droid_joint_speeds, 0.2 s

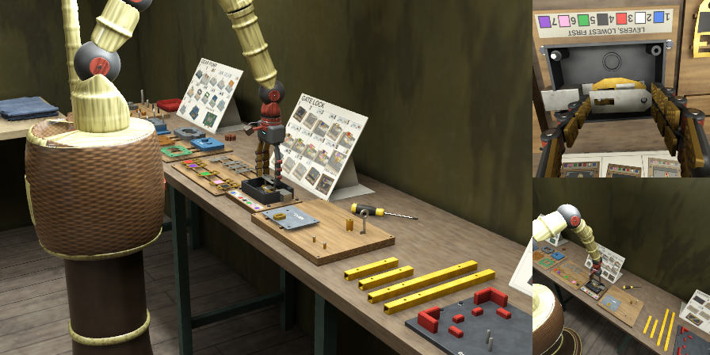R joints -3 30 35 94 8 22 -19, 552 47 72, -1 5 -100, -25 97 5, 79. Torso joints 410. Base. Camera -19 -1983 801, 25 91 -33, 96 -27 -1

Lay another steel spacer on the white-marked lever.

[0.00, 0.04, 0.01, -0.02, 0.01, -0.03, -0.01, 0.49, 0.000, 0.000, 0.000, 0.00]
